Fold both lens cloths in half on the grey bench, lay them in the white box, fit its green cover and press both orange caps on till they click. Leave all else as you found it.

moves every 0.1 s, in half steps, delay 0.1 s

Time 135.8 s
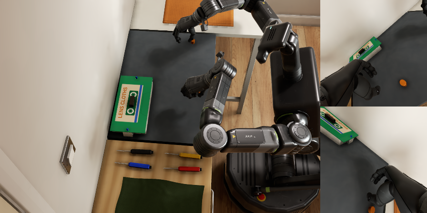C557 R515828559499600500400499510033t515523624i524570625m506571626r490540566l478539560e596807600 L522828480498600500599502486032t515477624i523429625m506429625r490460566l479461559e530780397

R549532565 L541532566501494496500
R536524547 L532526549
R525516528 L521518531500498500500
R512506512 L510508513500498500500
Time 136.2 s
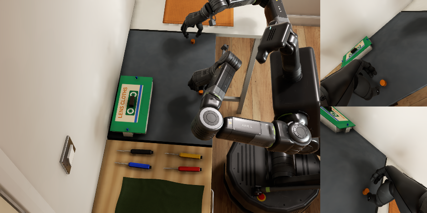C557 R524834571499600499400499510033t515523624i524570625m506571626r490540566l478539560e616804604 L530834493500600500599500490032t515477624i523429625m506429625r490460566l479461559e528782414

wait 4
R502498498
hold
hold
hold
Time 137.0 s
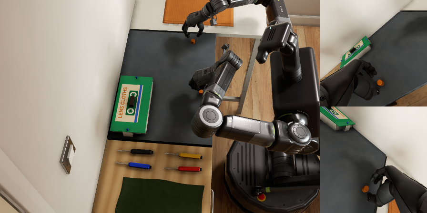C557 R525835572500600500400500510033t515523624i524570625m506571626r490540566l478539560e618804604 L531835494500600500600499491032t515477624i523429625m506429625r490460566l479461559e528783417

R502502498 L501502496
R502508498 L503510495
R503520495500498498500 L504522497
R503528495 L504530497
R503532495 L504532497
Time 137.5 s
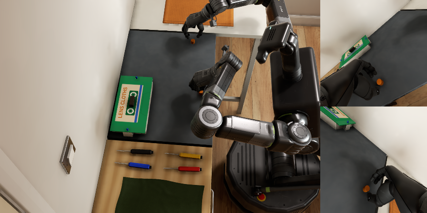C557 R525837572500600499400500509033t515523624i524570625m506571626r490540566l478539560e619804604 L531837493500600500600500491032t515477624i523429625m506429625r490460566l479461559e528784417

R503528495t500502500i500497500m500496499 L504530497t500498500i500502500m500502500
R504516497t500504500i500495500m500494499 L502518498t500496500i500504500m500504500
R502506498502500500500i500495500 Lm500504500
Rt500504500i500495500m500496500 Lt500496500i500504500m500504500
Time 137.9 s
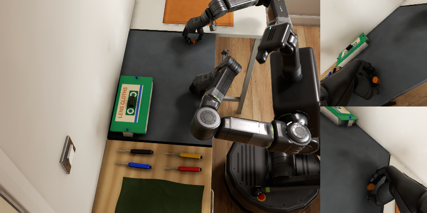C557 R525843572501600499400501509028t515524624i524568625m506568625r490540566l478539560e620804604 L531843493501600500600499491029t515475624i523431625m506431625r490460566l479461559e527787417

Rt500503500i500495500m500496500 L502498498t500497500i500504500m500504500
Rt500503500i500495500m500496500 Lt500497500i500504500m500504500
Rt500504500i500495500m500496500 Lt500497500i500504500m500505500
Rt500504500i500495500m500496500 Lt500497500i500504500m500505500
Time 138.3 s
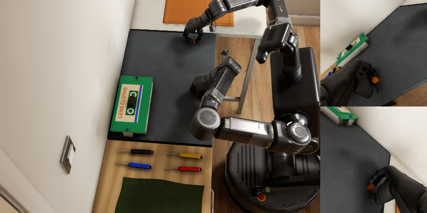C557 R525843571501600500400501509020t515528624i524563625m506563625r490540566l478539560e620804604 L531843493500600500600499491021t515471624i523435625m506436625r490460566l479461559e527788417

Rt500504500i500494500m500496500 Lt500497500i500504500m500505500
Rt500499500i499500499m500496500 Lt500502500i500505500m500505500
Rt501503499i499497499m500499500 Lt500499500i500501500m500501500
Rt501508498i499496498m500499499r500500499l501500499 Lt500494499i500501500m500502499r500500499l500500499
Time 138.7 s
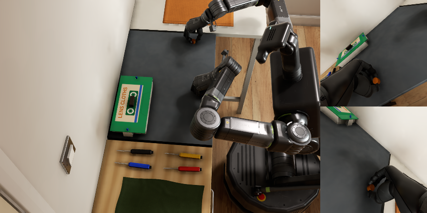C557 R525843571501600500400501509014t515529625i524559626m506559625r490540566l478539560e620804604 L531843493500600500600500491015t515470624i524439626m507441626r490460566l479461559e527788417

Rt501513497i499494499m500498499r500500497l501500497 Lt501488497i499502499m500502498r500500497l500500497
Rt501510498i499495499 Lt501487496i499504498m499504497l501500497
R501496496m500497499r500500497 Lt501489497r500500497
Ri499494498m500496498r500500497l501500497 Lt501489497i499507498m499506498r500500497l501499498
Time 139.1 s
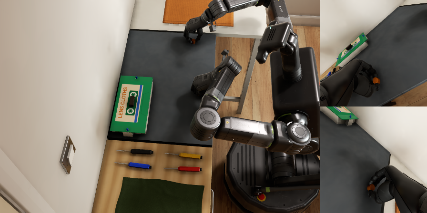C557 R525843571501600500400501509013t515531624i524559626m506559625r490540564l479539557e620804604 L531843493500600500600499491013t515468624i523439626m506441625r490460564l479461557e527788417

Ll501500498
Rr500500497 Lr500500497l500500498
Rt501509497r500501497l500500498 Lr500500497l500500498
Rt501510497l500500498
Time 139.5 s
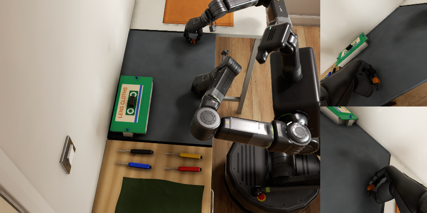C557 R525843571501600500400501509013t514531624i524558626m507559625r490540561l479539555e619804604 L531843493500600500600500491012t515468624i524439625m506442625r490460561l479461555e527788417

R499492496r500501497 L499494496t500489497r500499497l500499498
R495482493t502510497m499496498l500501498 L495484493
R488464486r500501498 L484466488e503478481
R478446477 L475446482r500499499l500499499e505468471
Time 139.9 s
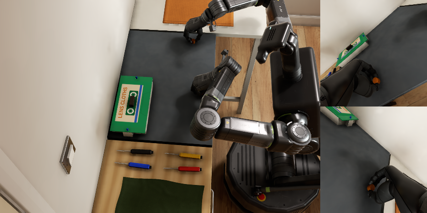C557 R524842571501600500400501509012t514531624i524558626m507559625r490541557l479540552e618804604 L530842493500600499600499491012t515468624i524440625m506442625r490459558l479460552e527787416

R468436467e434504495 L466434475
R461436458i498494498r499502499l500501500e421506491 L454436467
R451446451 L441448459502502502500t501489497r500499499l500499499
R442464441 L429464451
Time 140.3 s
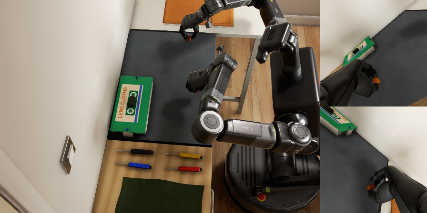C557 R518831565501600500400501509012t515531624i524558626m506559625r490542556l479541551e607806603 L523831488500600500600500491012t515468624i524440625m506442625r490458557l478459551e529781409

R432478434500502502500 L420478444
R425488427 L411488440
R422494424 L406494436
R422494424 L406496436e509514446
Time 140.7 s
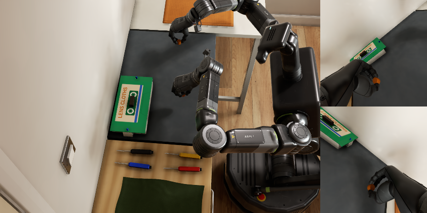C557 R507826555500600500400500510012t515531624i524558626m506559624r490543556l478541551e585808596 L510826480500600500599500490012t515468624i524440625m506442625r490458556l478458551e530782395

R421494424e407494440 L406496434e510512452
R421494424 L406494434e510512460
R422494424t501511497i499493497 L408494436
R425494425 L408494436
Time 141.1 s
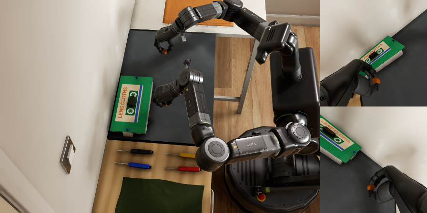C557 R488825538501600500400501510012t515531624i524558626m506559624r490543556l478541551e567807585 L488825465500600500599500490012t515468624i524440625m506442625r490458556l478458551e532785385

R422496424i499493498 L406496434
R421496424 L404496437
R423496426 L409494438
R427494429 L413494441e497504507
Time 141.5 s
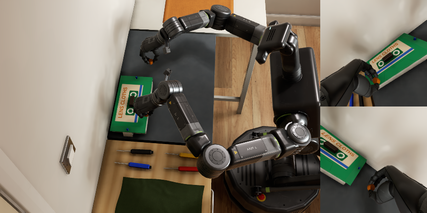C557 R472825522501600500400501510012t514532624i524558626m506559624r490543556l478541551e552805569 L468825453500600500599500490012t515468624i524440625m506442625r490458556l478458551e532788381

R442494443 L429494451
R459494460 L450494466
R478496479 L473498482
hold
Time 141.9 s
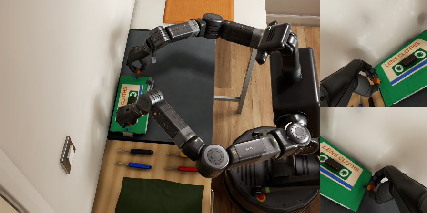C557 R459824510501600500400501510012t514532624i524558626m506559624r490543556l478541551e543802553 L453824442500600501599500490012t515468624i524440625m506442625r490458556l478458551e532789383

R500498500
hold
hold
hold
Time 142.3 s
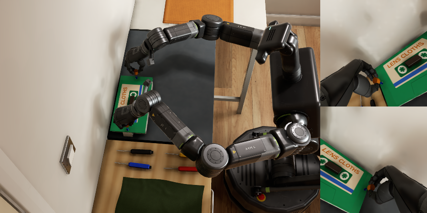C557 R458824509500600500400500510012t514532624i524558626m506559624r490543556l478541551e543802552 L451824442500600500599500490012t515468624i524440625m506442625r490458556l478458551e532789383

L502496500
hold
R503496504
hold
R502498502
hold
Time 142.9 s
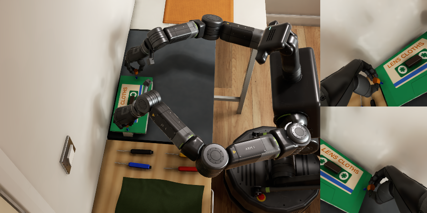C557 R458824510500600500400500510012t514532624i524558626m506559624r490543556l478541551e543802552 L451824442500600500599500490012t515468624i524440625m506442625r490458556l478458551e532789383

hold
R502504500500500498500 L502504500
R502510500501500496500 L502510500499500496500
R500520498503500491500 L500520500499500494500
R498524498505500491500 L498524500499500494500
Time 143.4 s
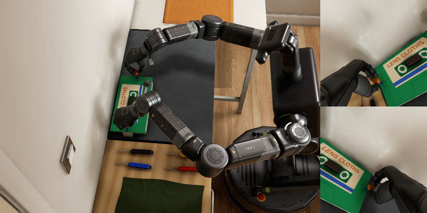C557 R458826510502600501400502510012t514532624i524558626m506559624r490543556l478541551e543802551 L451826441501600500599499490012t515468624i524440625m506442625r490458556l478458551e531789383

R500526498503500493500t501509498m500497499 L500526500499500496500
R502520500 L502522500i499507498m501504499r499499500
R502516500 L504516499
R502512500500500500500 L502512500
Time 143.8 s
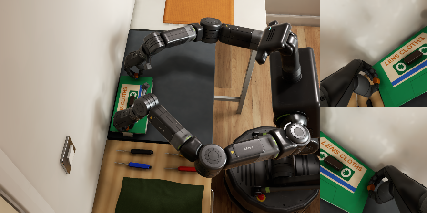C557 R458831509506600502401506510012t514531624i524558626m506559625r490543556l478541551e542804549 L451831441504600500599496490012t515468624i524440625m506441625r490457556l478458551e531792384

R502510502 L502508500
R502506502 L502506502500500498500
hold
hold
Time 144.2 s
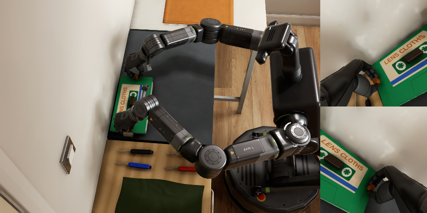C557 R457833509506600502401506510012t514531624i524558626m506559625r490543556l478541551e542805549 L451833441504600500599496490012t515468624i524440625m507441626r489457556l478458551e531793384

Rt502511497i498493497
hold
Lt503489497
Rt501506499i499496499m500498500 Lt501494499i499503499m500502499
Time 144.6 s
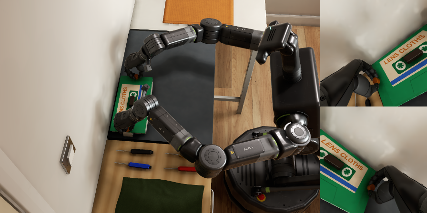C557 R458833509506600502401506510012t514531624i524558625m506559625r490543556l478541551e542805549 L451833441505600500599495490012t514468624i524440625m507441626r489457556l478458551e531793384

Rt500499500i500500501m500500501 L502500502500498500500t499500500i500500501m500501500
R502498502i500501500m500501500 L502498502t500501500i500499500m500499500
Rt500498500i500501500m500502500 L502498502500500500500t500501500i500498500m500498500
R502492502t500498500i500502500m500503500 L502492500t500502500i500498499m500497500
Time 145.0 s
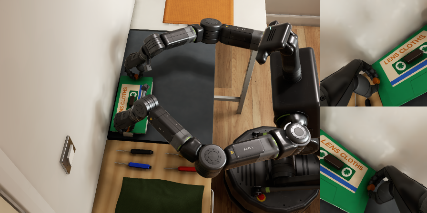C557 R457833509506600502401506510015t514530624i524559626m506559625r490543556l478541551e542805549 L451833441505600500599495491015t514470624i524439626m507440626r489457556l478458551e530793384

R504482501t500497500i500503500m500503500 L502482500t500503500i500497500m500497500
R500470500499500504500t500493500i500511499m500508500r500499504l500499502e500482500 L500470500501500504500t501507500i500492500m500490500r500502503l500502503
R494466501500500510500t501495500i500509499l501498505 L494466503502500510500t501505500i500493500m500492500r501503504l500501503
R486474502499500518500t501498500r500498507 L488476504501500516500t501503500r500502507l501503504
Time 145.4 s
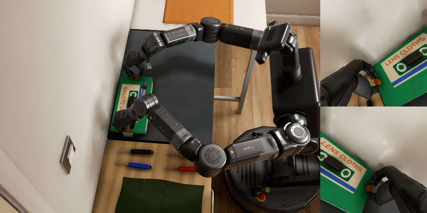C557 R457830509505600502401504510025t514525624i524566626m506565625r490542558l478541552e542804549 L451830442503600500599497490026t515474624i524434626m507434626r490458558l478459552e531792384

R480488503498500525500l500499503 L481488505502498524500r500501505l501501505e501498496
R482500503498500523500r500501503l500500502 L482506503501498520500r500500504l500500503
Rr500500502l500500502 L488520500500500512500l500500503
R500502500499500506500r500500502 L496530499r500500502l501501502
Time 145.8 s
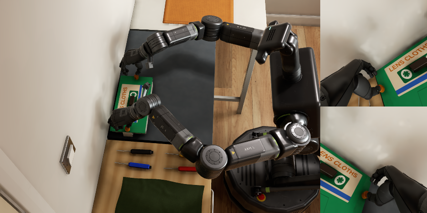C557 R453828510490600501401490510030t515524624i524570625m506569625r490541563l478539557e543804552 L446829442490600501599510491031t515476624i524431625m507430626r490460564l478460557e531791383

Rr500499502l501500502 L497536496m499501499r500500502l501501502
R500502500500500500500 L495544495
L495548495l500500501
R496504499r500500501l500500501 L495550495
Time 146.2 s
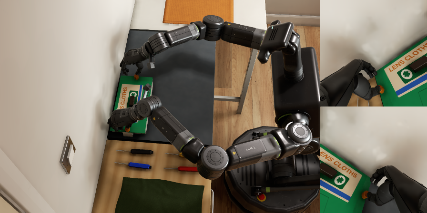C557 R454828510489599501401489510030t515524624i524570625m506569625r490541565l479539559e543805553 L446829442489599502599512490030t515476624i524431625m506431625r490460566l479461559e531793383

R496504499 L495548495
R496510501 L497540496
R494518501 L497528496t500499502
R494528503 L500514498
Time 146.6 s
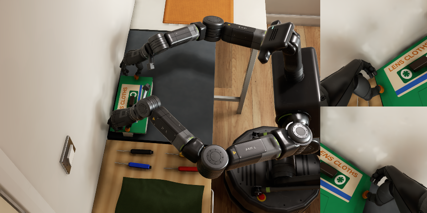C557 R453829510489599501401489510029t515525624i524570625m506569625r490541566l478539560e543806552 L446829442490599502599510490030t515475623i524431625m506431625r490460566l478461559e531793383

R494542503 L500502500
R495548505t500496501 L502494500
R497546507t500492502 L500492502t499501501
R501536506t498485504 L500492502t500502500
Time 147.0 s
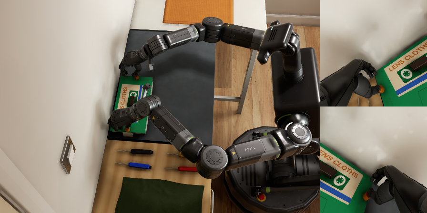C557 R451832510489599500401489510016t517538620i524570625m506569625r490541566l478539560e543807553 L446829442490600501599510490029t515474625i524431625m506431625r490460566l478461559e531793384

R509516503t497478506 L504492501
R512500500t497474506
R514484498t497472505 Lt500500499
R514474498t497472503 L504494501500500500500
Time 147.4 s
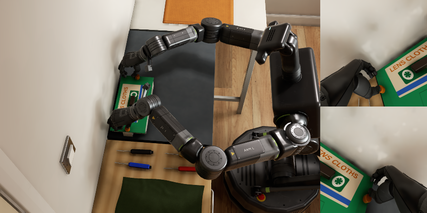C557 R451832510490599501401489510022t516532624i524570625m506569625r490541566l478539560e543808553 L446828442489599501599511491030t515476625i524431625m506431625r490460566l478461559e531793383

R514464498500500500500t498481500 L506490501500500498500
R520474499499500494500t499494500 L516492499499500494500
R530494495497500484500t501509499 L528504497500500486500
R530516497499500482500t502515499 L530518497499500482500
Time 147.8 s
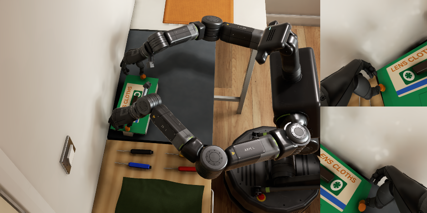C557 R455827510492600500401492510045t513509625i524570625m506569625r490541566l478539560e543805553 L448827442492600500599508490030t515476624i524431625m506431625r490460566l478461559e531792383

R522530498t502514499 L522530498e498506500
R510532500499500496500t501505499i499496500m501495500e501512504 L510532500499500494500t500495500i500505500m500504500e498508500
R504524501t500505500 L504522499
R502512502500500498500t500499500i500496500m500495500 L502508500t500495500i500505500m500504500
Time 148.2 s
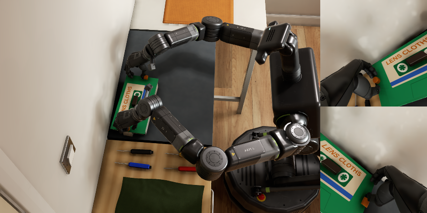C557 R458832509499600500401499510029t515523624i524568625m506567625r490541566l478539560e544806554 L452833442500600500600500490026t515474624i524433626m506433625r490460566l478461559e531793382

Ri500496500m500495500 Lt500496500i500505500m500504500
R500512502i500496500m500495500 Lt500496500i500501500m500504500
Ri500496500m500495500 Lt500496500m500504500
R500510502i500495500m500495500 Lt500496500m500504500
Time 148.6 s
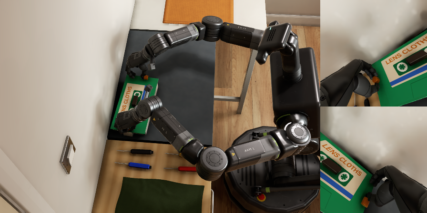C557 R459832509500600499400500510023t515524624i524563625m507560625r490541566l478539560e544806554 L452833442500600500600500490017t515469624i524436626m506437625r490460566l478461559e531793382

R500506502i500495500m500495500 L502494502t500496500m500499500
R500502502i500495500m500495500 L502490502t500496500
R502498502i500495500m500495500 L502488502t500498499i499503499m500502499
R502496502i500495500m500495500 L502488500r500500498l500499498
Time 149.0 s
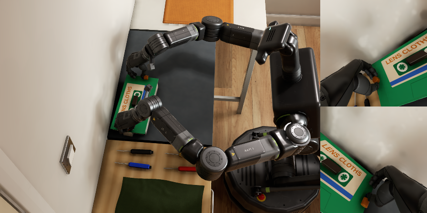C557 R458832509500600500400501510018t515523624i524557625m506554625r490541566l478539560e543806553 L452833442500600500600500491015t515466625i524435626m506437625r490460566l478461559e531793382

Ri500495500 L502490500t500498499m500504499
Rt500502500i500497500m500499500 Li500503500r500500497
Rt500505500m500499499r500500499l501500499 Ll501500499
Rt500506499m500499499r500500497l501500498 Lt500497499m500501500
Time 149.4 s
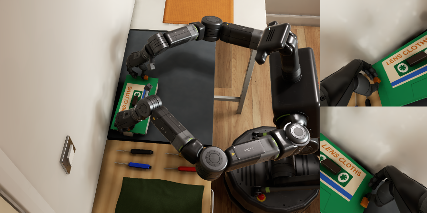C557 R458832509500600500400500510014t515523624i524553626m507550625r490541566l478539560e543806554 L452832442500600500600500490014t515466624i523437625m506439625r490460564l478460558e531792382

Rm500498499 Lr500499499
Rt500504500l500500498 Ll500500499
Rr500500498
hold
hold
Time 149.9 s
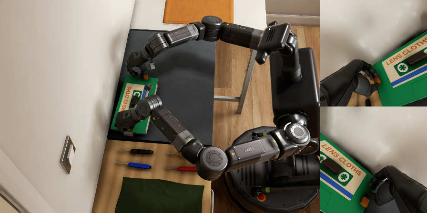C557 R458832509500600500400500510008t515527624i524552626m507549624r490540563l479539557e544806554 L452832442500600500600500490013t515466624i524437626m506439625r490459562l479460556e531792382

R502500500
Rt501502499i499499499
R502498500t501506498i499497498m499498499l500501499 Lt500499500i500501500
R502494500i499498499r500501498l500501498 Lt500501500i500499500m500499500
R500484500t501505499
R500478500t500504499i500498500r500501498 L502496502t500502500i500498500m500498500
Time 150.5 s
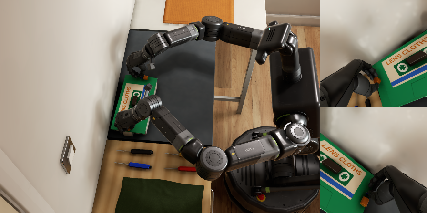C557 R458831509500600500400500510001t515532623i523550624m506547623r490541561l478540555e543806553 L452832442500600500600500490015t515467624i524436626m506439625r490459562l479460556e531792382

R504472499t500504500r500501498l501500499 L502490502t500503500i500497500m500497500
R510468500t499500502i501501501m501504502r500499506l501499505 L502484500t500505500i500495500m500495500
R518464499t500501502 L502474500t500508500i500494500m500492500r500500502l500500502
R526464498t500502501 L504464499
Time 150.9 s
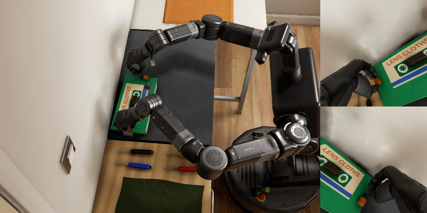C557 R459826509500600500400500510000t515535624i523549625m506549624r490541563l479539557e543803553 L452830442500600500600500490022t515471624i524432626m506435625r490459562l479460556e531792382

R526470498t500505500l500500501 L504464501i500498499r500500502
R520478499t500506500 L502472500r500500502l500500501
R510488500
Rt500505500 Lr500501501l501500501
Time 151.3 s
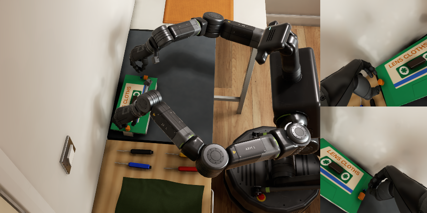C557 R463821509500600500400500510000t515538624i524551625m506551625r490540566l479539560e544801555 L452824442500600500600500490032t515476624i524430625m506430625r490459564l478460558e531789383

Rt500503499i499498499m500498499r500500499 L502498502r500501501
Rt500507497i499496499m499496498r500500498l500500498
Rt501509497i499495499m499495498r500500497l501500497 Ll500501501
R504498499t500504499i500498499m500498499r500500497
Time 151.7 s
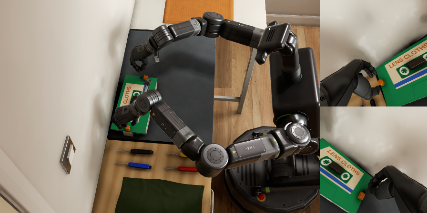C557 R463820509500600500400500510000t515541624i524550625m506550625r490540565l479539559e544801555 L452824442500600500600500490032t515476624i524429625m506429625r490460566l479460559e531789383

Rr500500497l501500497
Rt500503499r500500497
Rr500501498l500501499 L502498502
Rt501504499i500501500r500501500
Rl500500501
Rl500500501
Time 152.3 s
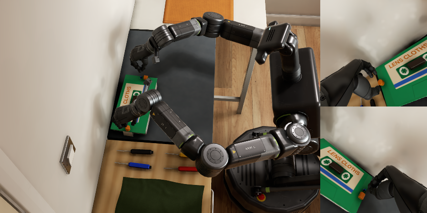C557 R463821509500600500400500510000t515540625i523548625m507550625r490541561l479540555e544801555 L452824442500600500600500490032t515476624i524429625m506429625r490460566l479461560e531789383

hold
Rr500500501
hold
Rt501501499i501505501m499498499
Rt499487502i502522504m498492490
Rt500475503i500539504m498487472r500500501l500500501
Rt499458500i493551499m501493457r500500502l500500502
Rt502464498i492540496m501501464r500499503
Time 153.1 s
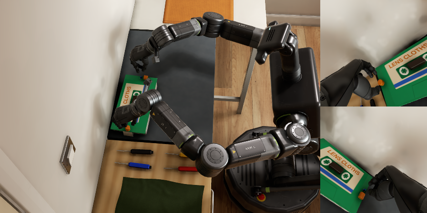C557 R463821509500600500400500510008t514529627i524564629m505541614r490541563l479540556e544801555 L452824442500600500600500490032t515476624i524429625m506429625r490460566l479461560e531789383

Rt501472496i493523495r500500502l500500502
Rt501485496i497511496r500500502
Rt500492498m500502496
Ri499503499l500499501
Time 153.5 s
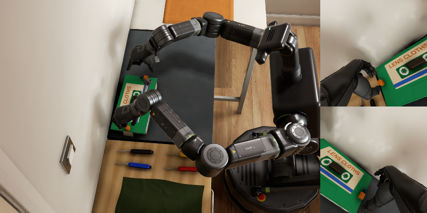C557 R463821509500600500400500510064t515493625i516602625m506542578r490540565l479540559e544801555 L452824442500600500600500490032t515476624i524429625m506429625r490460566l479461560e531789383

hold
hold
R502498500502494500500t500503501i500496501 L513494496t500504500i500497500m500497500
R504498499506488501500t500508502i500490502 L529490491t500509500i500491500m500491500
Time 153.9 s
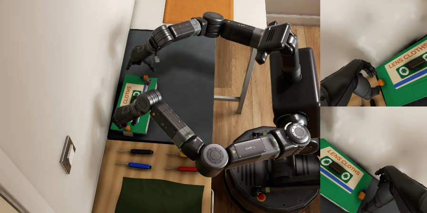C557 R463821509500600500400500510072t515488623i515605624m506543575r490541566l478539560e544801555 L452824442500600500600500490032t515476624i524429625m506429625r490460566l479461560e531789383

R506498499512482500500t500511501i500489501 L552482485t500512500i500489500m500489500
R508500497516476501500t500511500i500488500 L573478478e526488447
R507500495518470501500t500511500i500489500 L589474473e533486440
R508502497520468501500t500511500i500488500 L594474470e537488439
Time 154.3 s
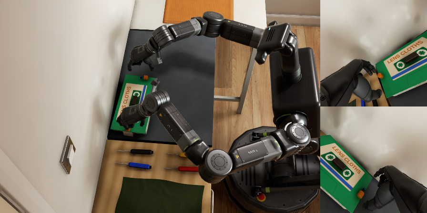C557 R464821509499600507400500498055t516499625i515593625m506543575r490541566l478539560e544801555 L461821439499600500600501490053t515487624i524419625m506419625r490460566l479461560e535788376

R508500497521468503500t500513500i500488500 L595472472e537492443
R508504497521466505500t500511500i500489500 L594472470e538492447
R510504496519466507500t500510500i500495500 L583476474e532492460
R508502499519466507500t500509500i500495500 L570478480e529490467
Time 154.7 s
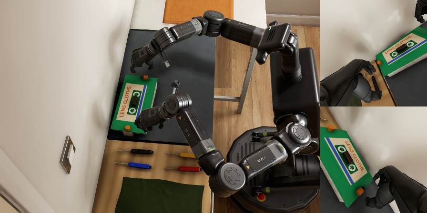C557 R465822508495598521403500475033t515512624i515578626m506543575r490541566l478539560e545800556 L480817433499600500600501491056t515489624i524418625m506418625r490460566l479461560e543786363

R510500500517468507500t499500500r500500499 L551484488
R510504498517468507500t500504499i500491499m500500498r500500498l501501498e507502515 L533490492
R510502498518468509500t500502500i500498500m500501500r500499500l501500500 L516492497
R510502498518466511500i500497500m500501500
